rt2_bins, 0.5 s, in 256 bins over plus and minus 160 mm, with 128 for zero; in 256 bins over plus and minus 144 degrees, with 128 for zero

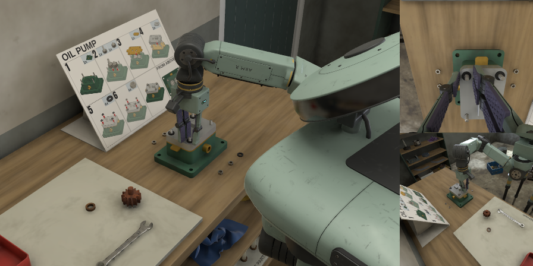R 642 -88 104, 0 0 -100, 98 22 0, 24. Base. Camera -154 598 848, 61 -55 -57, -67 -75 1

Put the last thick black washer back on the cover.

0 114 92 151 128 128 122 197 128 128 128
